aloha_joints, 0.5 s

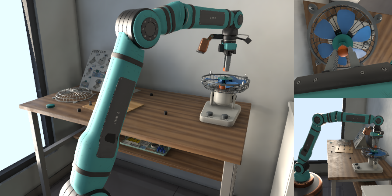R joints 42 18 73 0 89 -134, 639 -526 236, -1 0 -100, -100 -3 1, 28. Base. Camera -497 -293 441, 94 14 -32, 14 -99 0
[0.737, 0.320, 1.271, -0.006, 1.554, -2.341, 0.25, 0.000, 0.000, 0.000]

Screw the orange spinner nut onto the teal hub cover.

[0.738, 0.319, 1.326, -0.003, 1.495, -1.855, 0.00, 0.000, 0.000, 0.000]
